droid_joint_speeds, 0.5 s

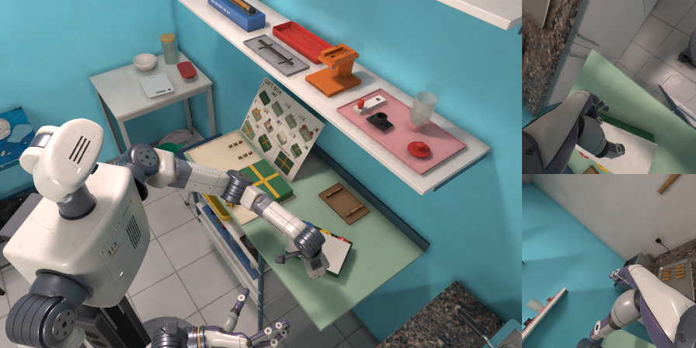R joints 9 16 -14 141 12 -49 98, 500 -82 428, 50 87 3, 86 -50 8, 96, tips 15 -12 123, 21 106 124, 4 106 125, -13 107 122, -28 104 102. L joints 48 28 -50 78 37 -93 -22, 584 254 88, -20 63 -75, -55 56 62, 48, tips 15 -4 125, 15 -90 126, 6 -44 75, -10 -40 67, -22 -39 60. Torso joints 889. Camera 562 -422 1248, -14 66 -74, 98 22 1

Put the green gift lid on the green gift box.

[0.00, 0.00, 0.00, 0.00, 0.00, 0.00, 0.00, 0.00, 0.000, 0.000, 0.000, 0.000, 0.000, 0.000, 0.000, 0.000, 0.000, 0.000, 0.000, 0.000, 0.000, 0.000, 0.000, -0.27, 0.15, 0.32, 0.22, 0.05, 0.35, 0.40, 0.49, 0.000, 0.000, 0.000, 0.000, 0.000, 0.000, 0.000, 0.000, 0.000, 0.000, 0.000, 0.000, 0.000, 0.000, 0.000, 0.000]
